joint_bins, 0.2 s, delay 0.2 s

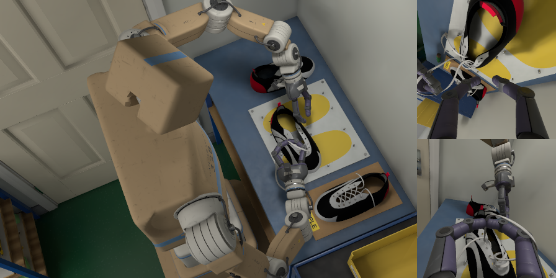R joints 16 19 -49 72 -26 30 91, 367 24 143, 31 95 0, 93 -30 22, 0, tips 0 -8 131, 0 5 131. L joints 70 23 -93 68 -47 11 -4, 460 87 118, 5 -57 -82, 73 58 -35, 20, tips 0 19 146, 0 -18 147. Torso joints 620. Base. Camera 51 -580 1660, 5 43 -90, 92 -37 -12

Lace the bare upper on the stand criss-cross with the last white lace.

130 126 128 119 126 135 131 0 128 128 128 128 128 128 128 128 128 128 128 128 128 40 128 128 128 128 128 128 128 128 128 128
